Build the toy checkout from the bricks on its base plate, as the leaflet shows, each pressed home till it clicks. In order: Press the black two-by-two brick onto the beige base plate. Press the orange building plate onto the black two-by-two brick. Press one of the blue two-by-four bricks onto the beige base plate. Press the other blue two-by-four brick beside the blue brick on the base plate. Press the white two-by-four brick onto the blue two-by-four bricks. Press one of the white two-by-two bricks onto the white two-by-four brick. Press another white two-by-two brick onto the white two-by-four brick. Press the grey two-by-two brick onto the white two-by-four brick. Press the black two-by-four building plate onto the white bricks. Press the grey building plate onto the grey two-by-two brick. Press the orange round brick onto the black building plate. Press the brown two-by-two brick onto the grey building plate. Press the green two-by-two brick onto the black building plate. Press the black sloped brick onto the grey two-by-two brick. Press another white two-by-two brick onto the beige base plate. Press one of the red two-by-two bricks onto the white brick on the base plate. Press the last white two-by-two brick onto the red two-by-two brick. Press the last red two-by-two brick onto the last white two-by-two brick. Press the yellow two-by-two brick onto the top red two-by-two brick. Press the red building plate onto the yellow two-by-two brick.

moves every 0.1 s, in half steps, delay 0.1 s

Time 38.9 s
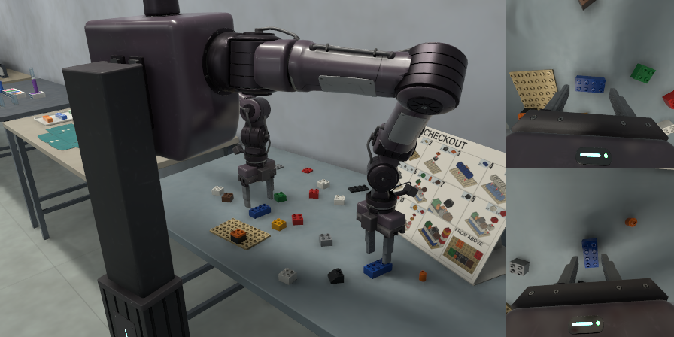C521 R565653483499600500549501413044e565535426 L496653567500600501582500558076e444541600

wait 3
R496498501 L496500501
R494498502 L494500502
hold
hold
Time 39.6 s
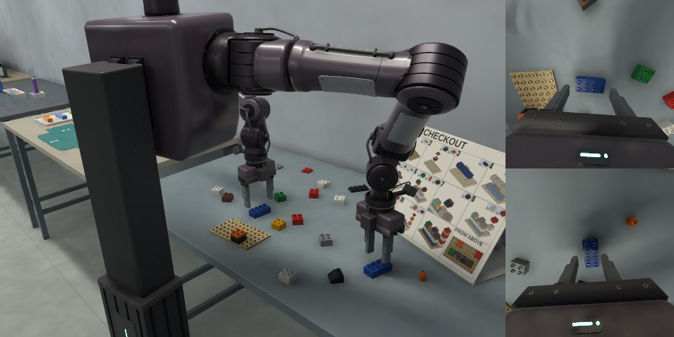C521 R565653484500600500549501413044e565535426 L495653567500600501582500558076e443541600

hold
R497498500 L498516501
L498532501
L498534501
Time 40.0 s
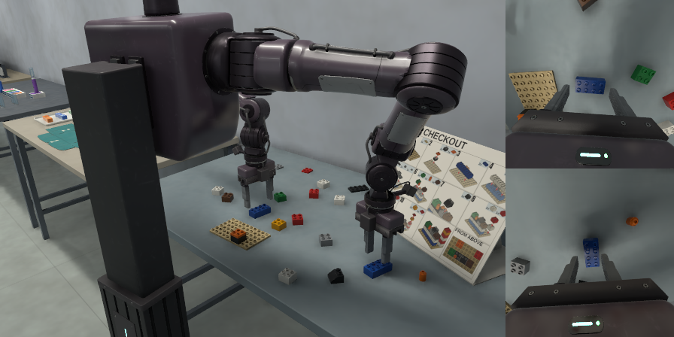C521 R565653484500600500549501413044e565535426 L495654568500600501582500558076e444542600

L498528501
L497518500
L499506498500500500500
hold
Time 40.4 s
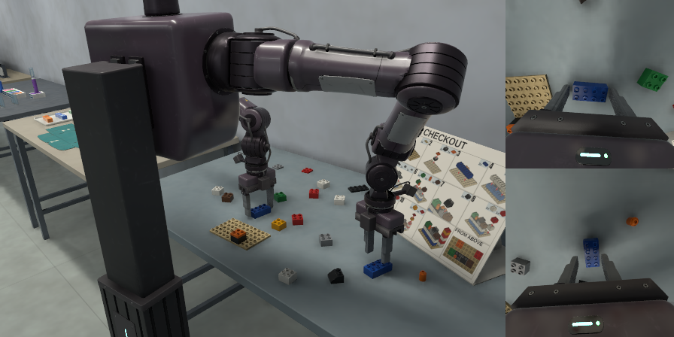C521 R565653484500600500549500413044e565535426 L495661568500600500582500558076e445546599

L497500500
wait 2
L497498500500500500460
L497498500500500500460
L497498500500500500460
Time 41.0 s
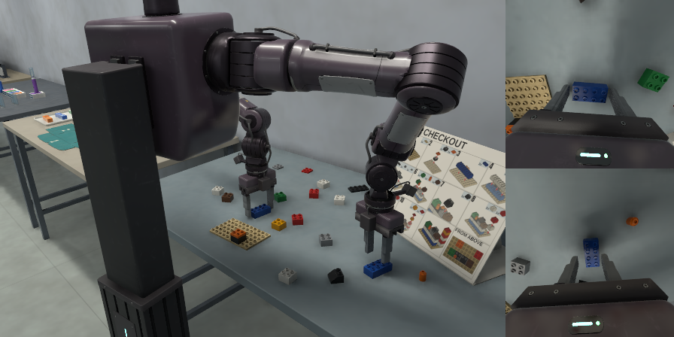C521 R565653484500600500549500413044e565535426 L495661568500600500582500558076e445546598

hold
hold
L497500500499500498460
L497496500499500498490
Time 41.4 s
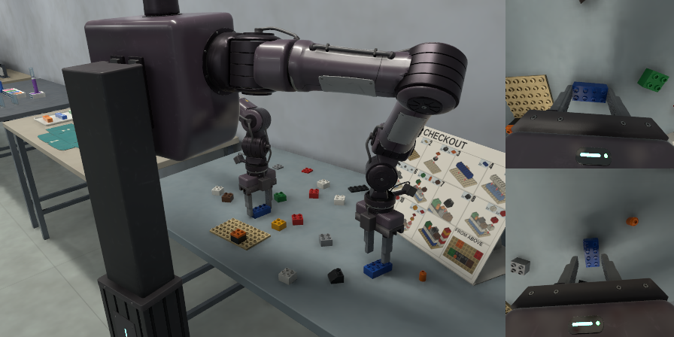C521 R565653484500600500549501413044e565535426 L495661568500600500582500558062e444546599

L497476500500500500490
L497454497500502500490
L497452490500512500500
L493462480500526500500
